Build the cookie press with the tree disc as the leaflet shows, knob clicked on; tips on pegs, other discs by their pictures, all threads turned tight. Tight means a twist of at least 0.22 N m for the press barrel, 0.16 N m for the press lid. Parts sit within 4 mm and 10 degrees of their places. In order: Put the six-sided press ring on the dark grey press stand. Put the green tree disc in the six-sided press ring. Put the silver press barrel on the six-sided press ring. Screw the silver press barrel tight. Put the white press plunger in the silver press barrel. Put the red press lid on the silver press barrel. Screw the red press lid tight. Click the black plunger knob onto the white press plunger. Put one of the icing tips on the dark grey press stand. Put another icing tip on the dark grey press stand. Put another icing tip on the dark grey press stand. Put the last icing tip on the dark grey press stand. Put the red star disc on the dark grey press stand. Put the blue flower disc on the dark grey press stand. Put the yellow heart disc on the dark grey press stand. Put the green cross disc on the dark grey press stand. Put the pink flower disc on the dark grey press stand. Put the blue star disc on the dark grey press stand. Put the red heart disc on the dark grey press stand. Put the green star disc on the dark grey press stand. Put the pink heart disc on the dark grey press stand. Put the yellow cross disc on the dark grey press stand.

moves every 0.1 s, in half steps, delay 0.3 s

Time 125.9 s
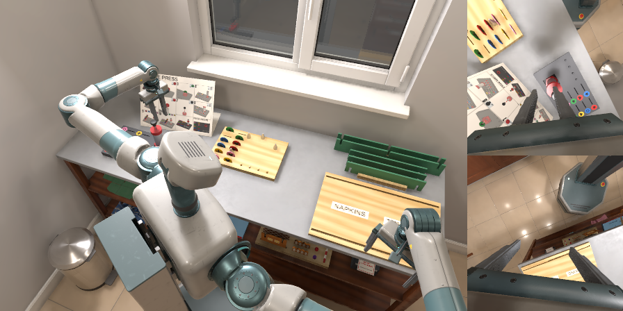C550 R606750347500600500439500580128e596695263 L408775543499600500430499429041e350704482

L628534498501494497497
L630534497501494497500
L628536498501492497500
L630536497499492498500
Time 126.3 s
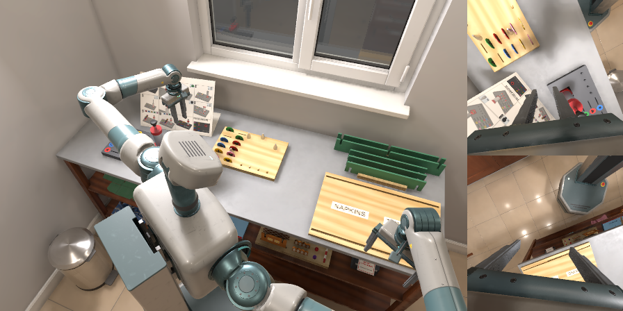C550 R606750347500600500439500579128e596695263 L428781543499600500433499426039e359705491

L628536498500492500500
L628534498500492500500e608520557
L629534500502494499497e612516551
L629534500502494499500
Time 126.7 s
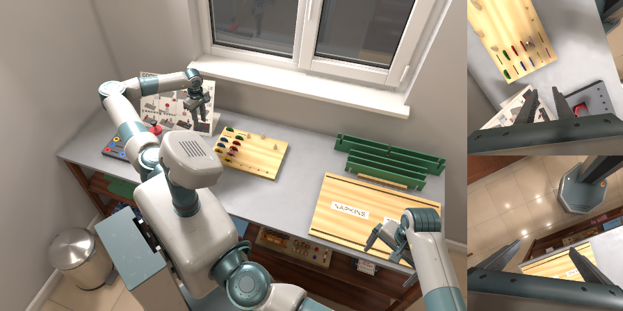C550 R606750347500600500439500580128e596695263 L451788543499600499436499423038e374708503

L628534498502494499500
L628534498502492499500
L628534498501492497500
L628536498501492497500
